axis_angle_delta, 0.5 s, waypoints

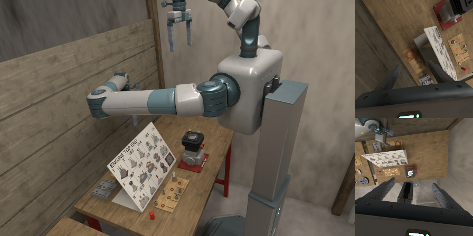R 438 -61 705, 0 0 -100, 0 -100 0, 128. L 663 178 304, -1 0 -100, -99 11 1, 95. Base. Camera -313 865 977, 57 -65 -50, -77 -63 -6

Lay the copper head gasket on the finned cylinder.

right position: 0.0 0.0 0.0
left position: 2.8 0.8 -21.0; rotation: 0.01 -0.02 1.00 21.2
base: 0.0 0.0 0.0
